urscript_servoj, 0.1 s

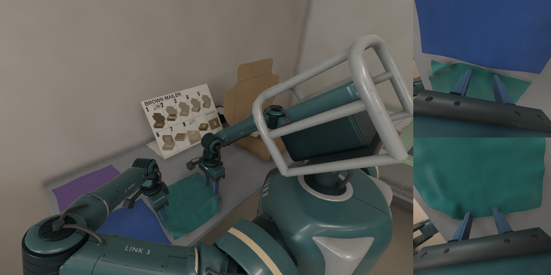R joints 96 22 -97 104 -85 83 -2, 407 -27 17, -1 2 -100, 99 -11 -1, 45. L joints 114 47 -119 109 -74 71 -41, 432 194 22, -1 -10 -99, 99 -11 0, 46. Torso joints 266. Base. Camera -52 391 624, 65 -56 -52, -66 -75 -2
servoj([1.6802, 0.3757, -1.6848, 1.8081, -1.4801, 1.4536, -0.0388]) # right
rq_move(150) # right
servoj([1.9886, 0.8287, -2.0732, 1.9105, -1.2948, 1.2324, -0.7128]) # left
rq_move(149) # left
set_torso([0.266])
set_base([0.000, 0.000, 0.0000])

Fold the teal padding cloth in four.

servoj([1.6753, 0.3753, -1.6886, 1.8074, -1.4856, 1.4488, -0.0389]) # right
servoj([2.0016, 0.7920, -2.0907, 1.9079, -1.3094, 1.2509, -0.6906]) # left
